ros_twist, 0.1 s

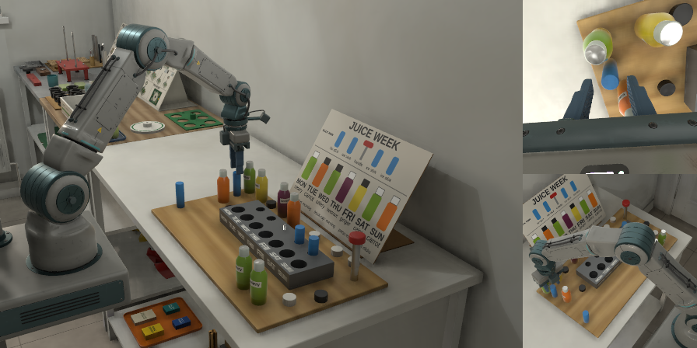R 599 199 943, 1 0 -100, -16 -99 0, 42. Base. Camera -107 -1207 1576, 45 80 -38, 87 -49 1

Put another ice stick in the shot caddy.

twist: {linear: {x: 0.001, y: 0.000, z: -0.062}, angular: {x: 0.00, y: 0.00, z: 0.00}}
gripper: {position: 0.042}
cmd_vel: {linear: {x: 0.000, y: 0.000}, angular: {z: 0.00}}
